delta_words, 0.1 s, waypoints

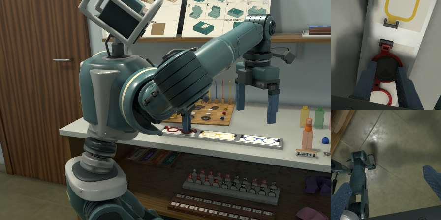R 214 278 802, 0 100 0, 42 0 -91, 110. L 70 531 1366, 0 100 0, -40 0 -92, 31. Base. Camera 1365, -1 31 95, 100 5 0

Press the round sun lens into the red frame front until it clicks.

R right 0 L down 11 tipaway 0 B500500500
